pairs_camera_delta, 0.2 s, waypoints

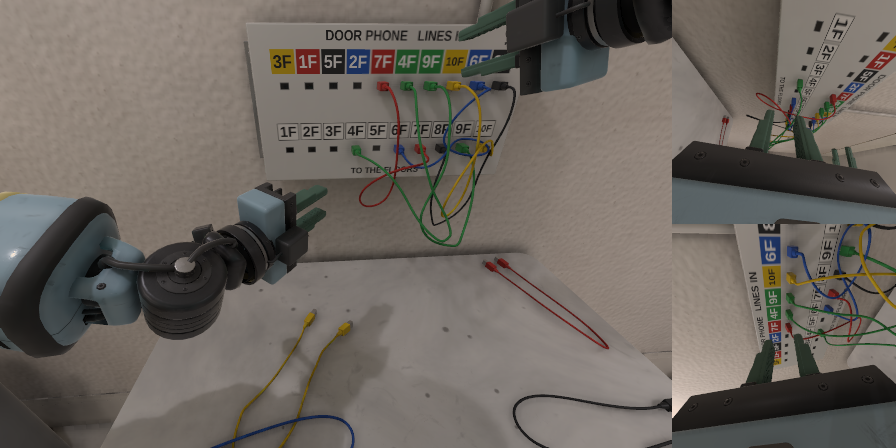R 162 -203 329, -36 -25 90, 24 90 35, 28. L -28 -30 410, 54 -44 71, 8 -82 -57, 28. Base. Head 2 31. Camera 1207, 0 -86 -51

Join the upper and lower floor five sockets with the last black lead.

R: position x=+0 y=+27 z=-7 rotation rx=-4.5 ry=+7.2 rz=-3.3 | L: position x=+0 y=+22 z=+2 rotation rx=+3.0 ry=+3.0 rz=+4.7 grip=-1 | base forward=+0 left=+0 turn_left=+0.0 | head pan=+0.2 tilt=+0.1
